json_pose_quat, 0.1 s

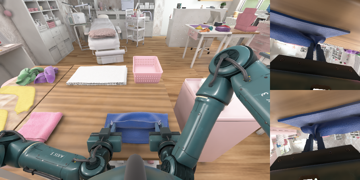R 375 -107 854, 90 -1 -44, 0 100 -2, 14. L 371 103 853, 89 0 -45, -1 100 -3, 11. Base. Head 0 40. Camera 114 0 1279, 77 0 -64, 0 -100 0
{"right": {"position": [0.375, -0.107, 0.854], "rotation": [0.528, -0.004, 0.849, -0.008], "gripper": 0.014}, "left": {"position": [0.371, 0.103, 0.853], "rotation": [0.525, -0.011, 0.851, -0.008], "gripper": 0.011}, "base": [0.000, 0.000, 0.000], "head": [0.002, 0.700]}

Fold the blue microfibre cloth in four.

{"right": {"position": [0.375, -0.106, 0.854], "rotation": [0.528, -0.003, 0.849, -0.006], "gripper": 0.050}, "left": {"position": [0.372, 0.103, 0.853], "rotation": [0.525, -0.008, 0.851, -0.005], "gripper": 0.045}}
